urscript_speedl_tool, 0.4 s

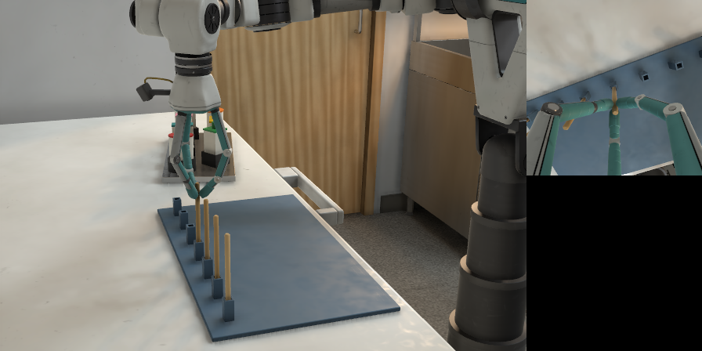R -110 427 1102, 0 100 0, 55 0 84, 5, tips 0 -8 199, 8 5 200, -8 5 200. Base. Camera 1425, 0 34 94, 100 0 0

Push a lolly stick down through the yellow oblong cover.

speedl(in_tool([0.028, 0.041, -0.124, 0.00, 0.00, 0.00]), a=5)
rq_move(255)
set_thumb([0.000, 0.000, 0.000])
set_index([0.000, 0.000, 0.000])
set_middle([0.000, 0.000, 0.000])
set_base([0.000, 0.000, 0.000])
